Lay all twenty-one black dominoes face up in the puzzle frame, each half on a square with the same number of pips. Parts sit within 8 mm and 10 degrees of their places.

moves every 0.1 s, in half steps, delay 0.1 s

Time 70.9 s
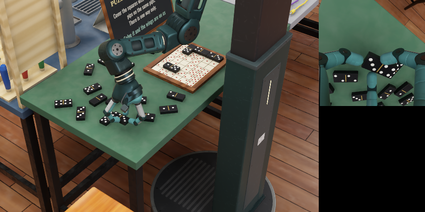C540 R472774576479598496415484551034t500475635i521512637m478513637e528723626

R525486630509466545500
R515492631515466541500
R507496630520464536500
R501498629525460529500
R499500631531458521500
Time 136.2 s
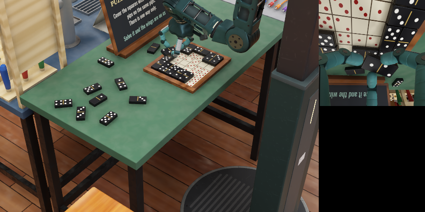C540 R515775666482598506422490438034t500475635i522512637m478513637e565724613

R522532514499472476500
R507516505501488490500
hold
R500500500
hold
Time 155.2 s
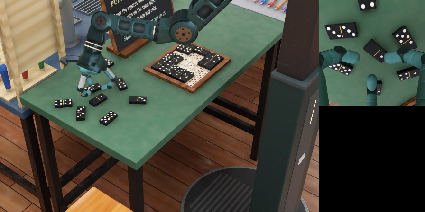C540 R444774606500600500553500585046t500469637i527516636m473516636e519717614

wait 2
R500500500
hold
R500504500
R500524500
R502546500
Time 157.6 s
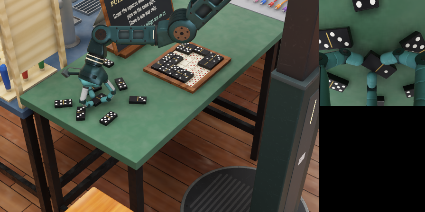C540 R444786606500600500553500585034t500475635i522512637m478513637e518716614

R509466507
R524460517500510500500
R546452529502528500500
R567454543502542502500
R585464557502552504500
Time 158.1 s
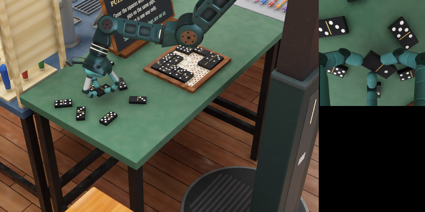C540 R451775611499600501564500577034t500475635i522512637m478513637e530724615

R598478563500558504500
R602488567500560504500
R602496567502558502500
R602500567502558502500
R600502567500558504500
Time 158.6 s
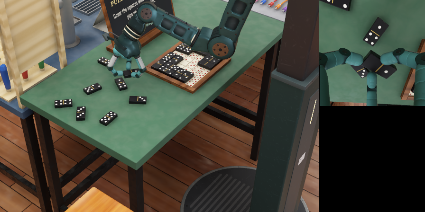C540 R477770628496600503594503534034t500475635i522512637m478513637e558733613

R602502567500558504500
R602504569500560504500
R602506569501560506500
R600512567501558506500
R600520565500558504500
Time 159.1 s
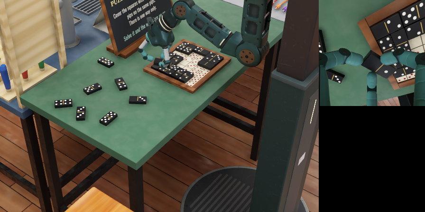C540 R503771647492600504598509480034t500475635i522512637m478513637e578734603

R583528555500550504500
R555536538500538502500
R529530521502524500500
R511516509502510500500
hold
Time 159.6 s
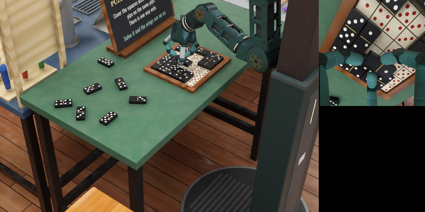C540 R519778657491599507585512448034t500475635i522513637m478513637e582732595

hold
hold
hold
R502504500
R504508500498498498500
R502514500
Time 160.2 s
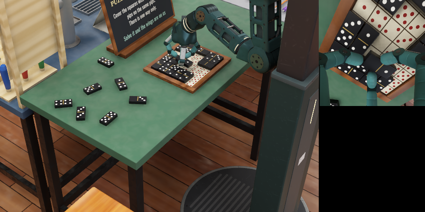C540 R519779657491599507585512448034t500475635i522513637m478513637e582732595

R500516500
R496516500
R494514501
R494508499500502500500
R494504499500504500500
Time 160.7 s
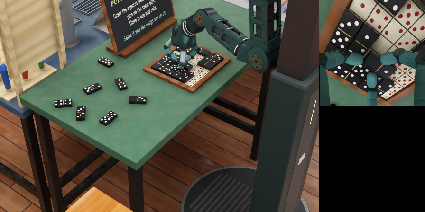C540 R519783657491599506585510449034t500475635i522513637m478513637e582732596

hold
R498502500500502500500
R500500500
hold
hold
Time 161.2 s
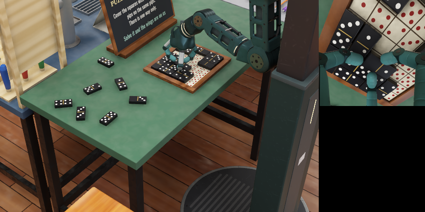C540 R518783657492599506584510447034t500475635i522512637m478513637e582732596

hold
R502500500
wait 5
Rm503498498
Rt500498500i499500498m501500498
Rt500495501i503502499m497502499
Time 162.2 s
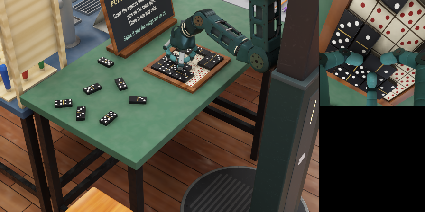C540 R518783657492599506584510447034t500475635i522512637m478513637e582732596

Rt500494501i505503499m495503499
Ri505503500m495503500
hold
R500496500
R500490500
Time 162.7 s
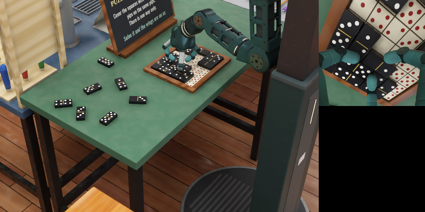C540 R518783657492599506584510447046t500469636i527515636m473516636e582732596

R496480498500496500500
R481468492502488500500
R458464483502476498500
R426468470502464496500
R401478459499456494500
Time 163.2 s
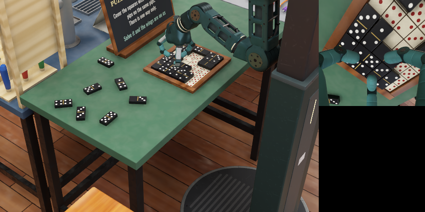C540 R509775653492599507592510462047t500469636i527516636m472516636e579733601

R388488454499454494500
R386492455499454494500
R388496454500454496500
R386498453498454496500
R386500453498454496500
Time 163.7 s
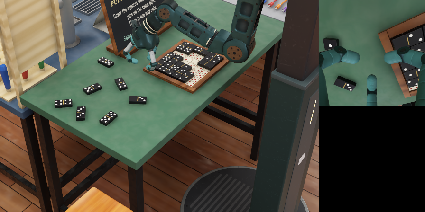C540 R480773640496600504600504504047t500469636i527516636m472516636e558733614

R386500455498454496500
R386500455498454496500
R384500455496454496500
R384500455496454498500
R395500460498458498500
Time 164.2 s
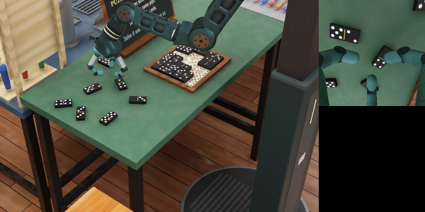C540 R449774627500600501589500545047t500469636i527516636m472516636e529723619

R418502469498466500500
R447502480496478500500
R477500493
hold
R502500502500500502500
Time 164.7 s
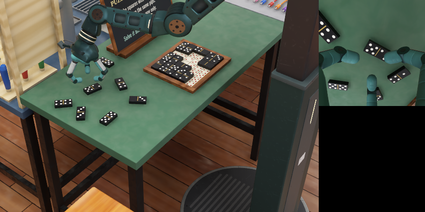C540 R437774622501600500580500560047t500469636i527516636m472516636e515713620

hold
R500508500
R498530502
R500548502
R500552502
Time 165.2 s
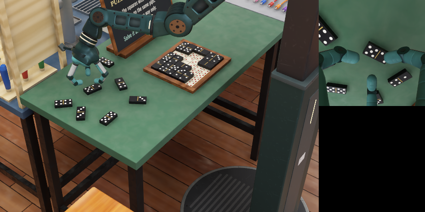C540 R437779622500600500580500560047t500469636i527516636m472516636e515713620

R500544502
R500530500
R500516500
hold
hold
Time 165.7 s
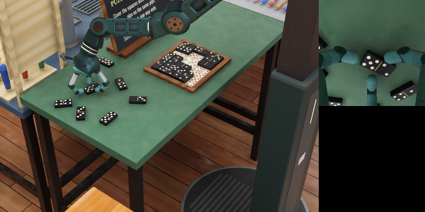C540 R437786623500600500580500560047t500469636i527516636m472516636e513712620

Ri499500500m501500500
Rt500505500i494497500m505497500
Rt500511500i490494500m510494500
Rt500511500i490494500m510494500
Rt500510500i491495500m510494500
Rt500497499i498499498m502499498
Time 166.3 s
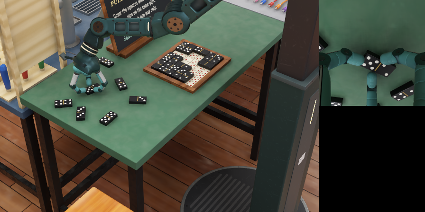C540 R437786622500600500580500560031t500478637i521512639m478513639e514712620

Rt500497498i497498496m503498496
R502496502
R502484502
R506472503
R515466506
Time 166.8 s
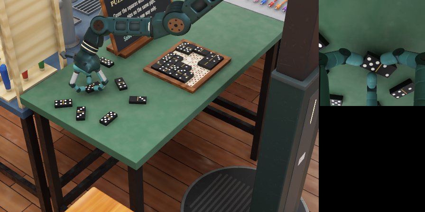C540 R437783623500600500580500560034t500475636i521512637m478513637e515713620

R511458525502476504500
R503454546507442511500
R501456560514418517500
R507468566518408518500
R513476563524406519500
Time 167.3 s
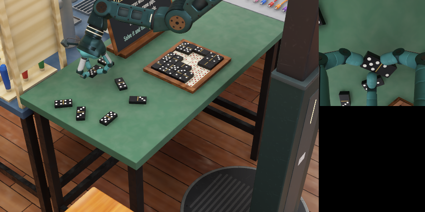C540 R439773635487599506538499593034t500475636i521512637m478513637e516712627

R521484558530408519500
R528492549538408518500
R531498543542410517500
R535502540548412513500
R537504540551414508500
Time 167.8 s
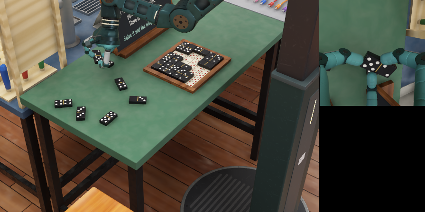C540 R446770649460590517459466585034t500475636i521512637m478513637e523717629

R539504538555416502500
R545504539556416498500
R555504540555418490500
R569502544554418480500
R586500547549422470500
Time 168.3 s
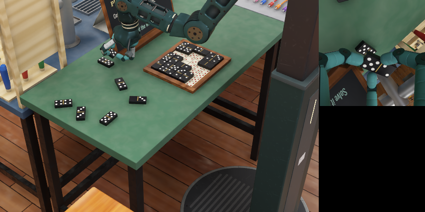C540 R459771660448582521417445509034t500475636i521512637m478513637e535725624

R604502545540428463500
R615502537528438461500
R618502531518448462500
R620502527512458462500
R621504522508464461500
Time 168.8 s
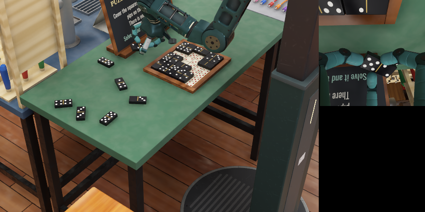C540 R490772670466593516415478452034t500475636i521512637m478513637e550731620

R621506518504466461500
R623508516500468462500
R622512514500470462500
R620518513498470462500
R595522507498474468500
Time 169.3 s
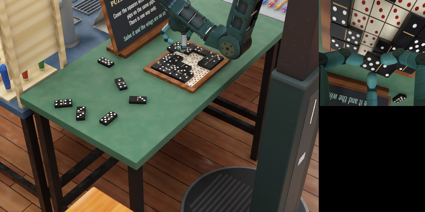C540 R523775674496599510431504428034t500475636i521512637m478513637e563734615

R565526503497480476500
R532518500498488486500
R510508501
hold
R498500500
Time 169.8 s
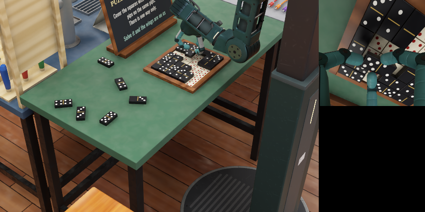C540 R533778674507599509439511422034t500475636i521512637m478513637e567734612

hold
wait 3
R500504500
R502508500498502500500
R502512500
R500514500
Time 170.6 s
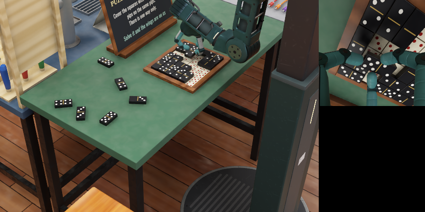C540 R533779674507599508438510422034t500475636i521512637m478513637e567734612

R500516502
R498514504
R499510506
R499506506
hold
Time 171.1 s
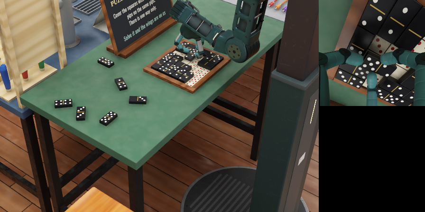C540 R533783675507599508438510422034t500475636i521512637m478513637e566734613

hold
R500500500
hold
hold
hold
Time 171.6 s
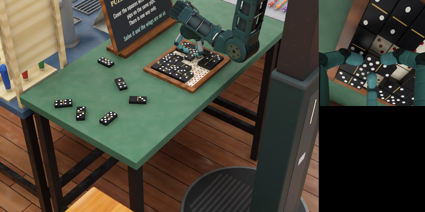C540 R533783676507599508438510422034t500475636i521512637m478513637e566734613

hold
Rt500499500i498499498m502499498
Rt500496501i502501499m498501499
Rt500494501i505503500m496502500
Rt500495501i506503500m495503500
hold
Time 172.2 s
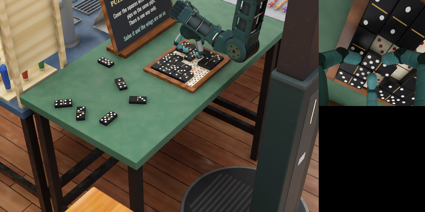C540 R533783676507599508438510422043t500470636i525515637m475515636e566734613

Rm498501500
R500492500
R500484500
R485472496498492500500
R467464490498482498500
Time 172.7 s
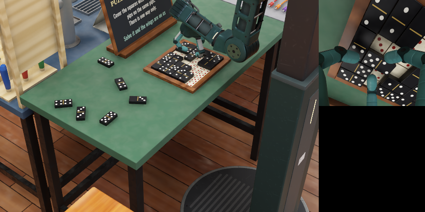C540 R532780675506600508440510421046t500469637i527516636m473516636e566734613

R435466479500470496500
R404472471499462494500
R387480464497456494500
R385488461497456494500
R385496463497456494500
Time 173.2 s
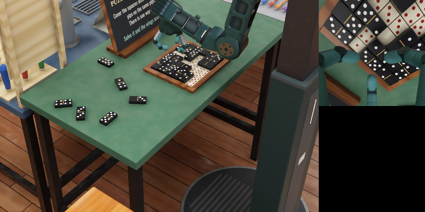C540 R507773667509599510471512405046t500469637i527516636m473516636e555732616

R383498465497456494500
R383498465497454494500
R383498463497454494500
R383498461495456494500
R383500465495456494500
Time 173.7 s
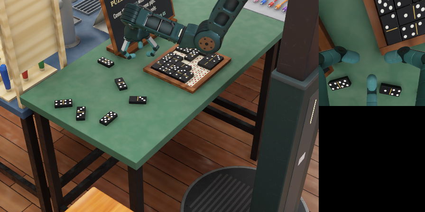C540 R476773657512599512513510401046t500469637i527516636m473516636e535726617

R384504485491460495500
R388510511488468497500
R414514526488480499500
R447518526490490501500
R476512519494496503500
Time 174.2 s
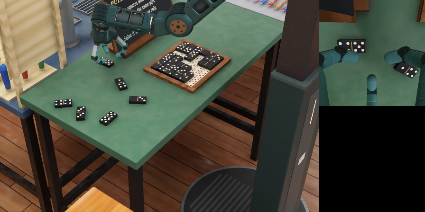C540 R451776657514599506538500407046t500469637i527516636m473516636e514712622

R493504509
hold
hold
R504520502
R506540501
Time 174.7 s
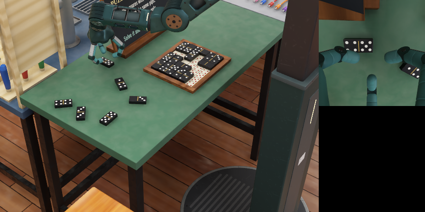C540 R450778658513599505538500408046t500469637i527516636m473516636e513711623

R506544501
R504536502
R502524502
R502514500
R501506494
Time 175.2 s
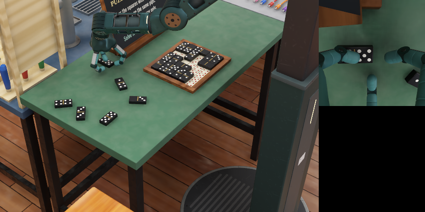C540 R451786659513599505538500408046t500469636i527516636m473516636e512710624

R500504484
R499504470t500499501
R499504456
R500504444
R499504436t500499501
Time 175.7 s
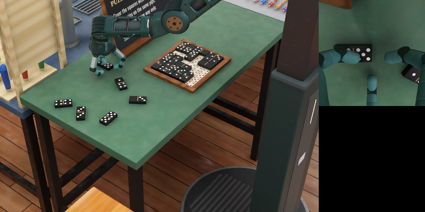C540 R451786650512599506538501408046t500469636i527516636m473516636e514712619

R497504434
R497504434t500499501
R499504440
R500504450
R500504464t500499502
